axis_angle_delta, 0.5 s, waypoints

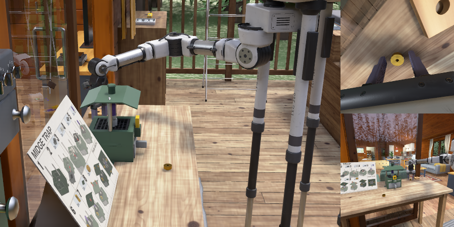R 807 -179 817, 1 0 -100, -71 -71 -1, 50. Base. Camera 1023 1637 1504, -25 -91 -34, -96 27 1

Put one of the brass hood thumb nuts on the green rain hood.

position: 0.0 -0.1 -0.1; rotation: -0.30 0.95 0.05 0.3; gripper: 0.0
base: 0.0 0.0 0.0
